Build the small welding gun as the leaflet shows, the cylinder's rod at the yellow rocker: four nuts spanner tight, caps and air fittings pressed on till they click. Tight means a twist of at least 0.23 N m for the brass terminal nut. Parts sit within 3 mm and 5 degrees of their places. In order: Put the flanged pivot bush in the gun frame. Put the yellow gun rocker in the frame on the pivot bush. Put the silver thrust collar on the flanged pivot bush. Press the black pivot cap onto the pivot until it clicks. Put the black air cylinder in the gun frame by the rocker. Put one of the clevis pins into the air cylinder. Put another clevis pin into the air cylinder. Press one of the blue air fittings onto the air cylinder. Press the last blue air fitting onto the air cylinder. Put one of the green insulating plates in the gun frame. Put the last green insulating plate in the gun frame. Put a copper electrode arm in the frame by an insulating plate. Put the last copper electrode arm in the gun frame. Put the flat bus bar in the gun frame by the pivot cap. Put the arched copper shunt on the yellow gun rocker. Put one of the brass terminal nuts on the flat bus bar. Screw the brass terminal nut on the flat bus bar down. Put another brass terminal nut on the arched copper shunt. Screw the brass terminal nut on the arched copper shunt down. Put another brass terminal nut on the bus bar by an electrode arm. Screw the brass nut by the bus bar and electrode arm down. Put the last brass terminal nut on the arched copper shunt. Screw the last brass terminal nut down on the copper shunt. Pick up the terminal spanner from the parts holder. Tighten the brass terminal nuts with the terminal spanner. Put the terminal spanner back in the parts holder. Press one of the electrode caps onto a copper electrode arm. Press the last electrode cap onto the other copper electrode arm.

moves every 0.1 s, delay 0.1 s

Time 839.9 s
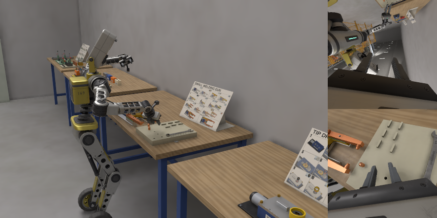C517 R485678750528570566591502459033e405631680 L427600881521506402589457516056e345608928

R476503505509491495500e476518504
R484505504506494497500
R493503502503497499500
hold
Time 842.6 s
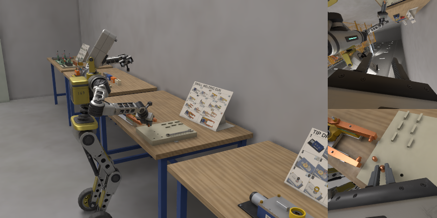C517 R476681756524579557591502459015e409626679 L427600881521506402589457516056e345608928

R500495508486508507500
R499496508486508507500
R498497508486508508500
R498498508486508509500
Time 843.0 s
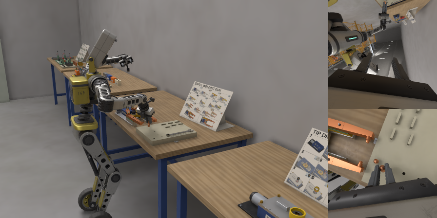C517 R475679760520592535586501448015e425621683 L427600881521506402589457516056e345608928

R498499508487507510500
R498500508487507510500
R497500508487508510500
R497500509487508510500
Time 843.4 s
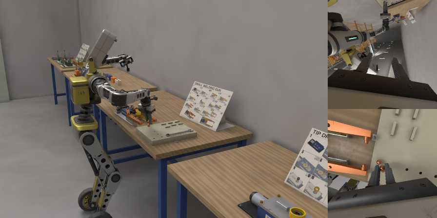C517 R475679763509599513579501439015e443616692 L427600881521506402589457516056e345608928

R497500509487507510500
R497500508488507511500e530487528
R497500509489508511500e527488529
R497500509489508512500e525490531
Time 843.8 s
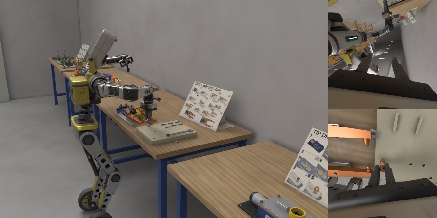C517 R473679767493600494571501430015e456611704 L427600881521506402589457516056e345607928

R496501509489507513500e522494529
R496500510490507512500
R496500510490507512500
R496499510491507513500
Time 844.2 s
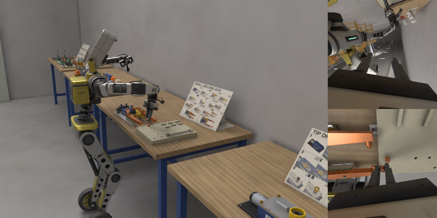C517 R471679771473594480562501422015e465609718 L427600881521506402589457516056e345607928

R497499510491508513500
R497499510491507512500
R497499509491506511500
R498499506495504507500
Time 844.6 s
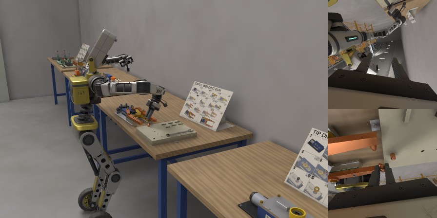C517 R470678776453583471553501415015e471611729 L427600881521506402589457516056e345608928

R499500502
R500500500500500500500
R500500500499500500500
hold
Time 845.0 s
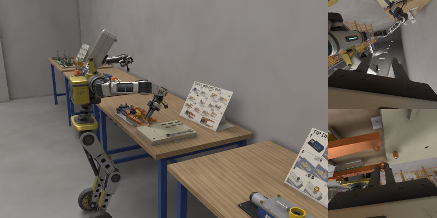C517 R470678777449580470551500414015e471611731 L427600881521506402589457516056e345608928

hold
hold
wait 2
R499509499
R497518498
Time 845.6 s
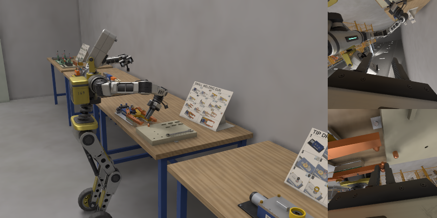C517 R469680777449580469551500414015e471612731 L427600881521506402589457516056e345608928

R496518498
R495513497
R494508496
R493503496
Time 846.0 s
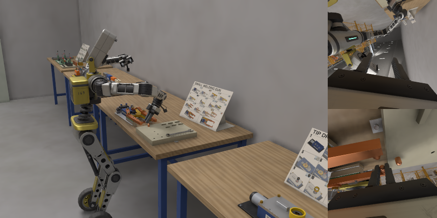C517 R467686775449580469551500414015e471615730 L427600881521506402589457516056e345608928

R493500496
R493500496
hold
R497500498
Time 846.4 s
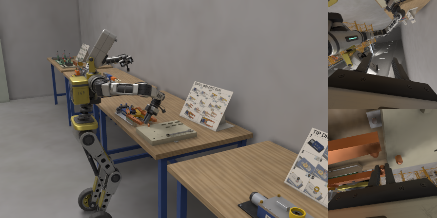C517 R465686774449581470551500414015e470615728 L427600881521506402589457516056e345608928

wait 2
R495501497
R494502497
R493502496
R492503495
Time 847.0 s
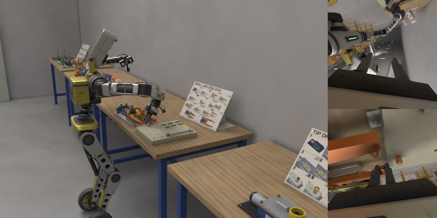C517 R465686774450581470551500414015e470615727 L427600881521506402589458516056e345607928

hold
R493503495499500502500
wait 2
R495502497
R497501498
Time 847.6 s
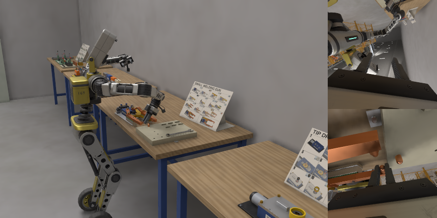C517 R465686774450581470551500414015e470615727 L427600881521506402589458516056e345608928

R499500500
R501499501
R502499501
hold
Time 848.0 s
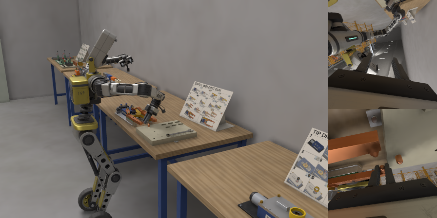C517 R465686774448580470551500414015e470615728 L427600881521506402589457516056e345608928

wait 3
R501500500
R500500500500500500513
hold
hold
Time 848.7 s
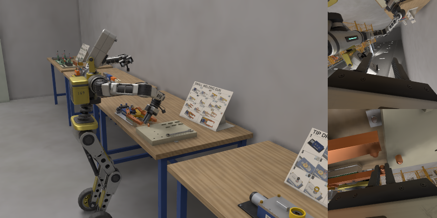C517 R465686774448580470551500414028e470615728 L427600881521506402589457516056e345607928

hold
R500498500
R503487502
R506477503501500499500
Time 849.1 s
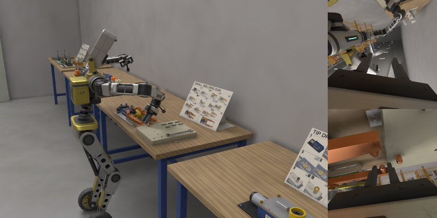C517 R466684775448580470551500414028e470614728 L427600881521506402589457516056e345608928

R506477501503497497500e497486495
R504483498505494494500e495486491
R504492497507491492500
R504498496509490490500
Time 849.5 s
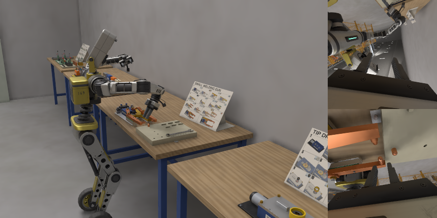C517 R468676774458586472558502418028e468609724 L427600881521506402589457516056e345608928

R505501496509489490500
R505501497509489490500
R504501497510489489500
R504501497510489489500
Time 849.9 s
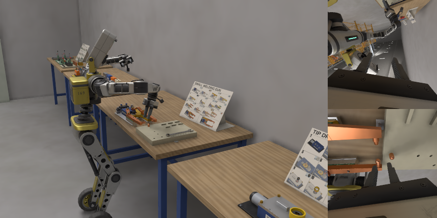C517 R470677773477595480571502430028e464608716 L427600881521506402589457516056e345608928

R505500497510489490500
R505500497510489491504
R504500497511489491500
R503500498512489492500
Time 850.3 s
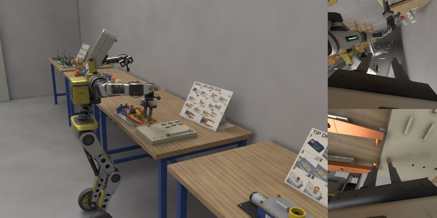C517 R472677771494600493582501443032e458610706 L427600881521506402589457516056e345608928

R503500498512489494500
R503500498512489494500
R503500499513489494500
R502499499513489495500
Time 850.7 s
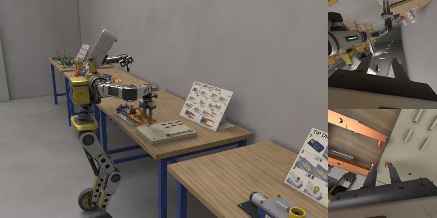C517 R473677771503599512591502459032e448614696 L427600881521506402589457516056e345608928

R502499498513489495500
R502499498514489495500
R502499498514489495500
R501500499513489496500
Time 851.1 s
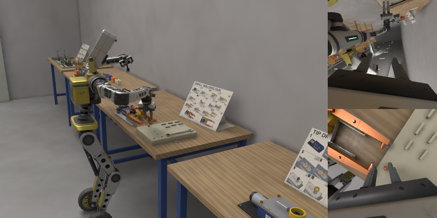C517 R474676770507594533597502475032e437618688 L427600881521506402589457516056e345608928

R501500499513489497500
R501501498514489499500
R500501498514489500500
R500501498514489500500
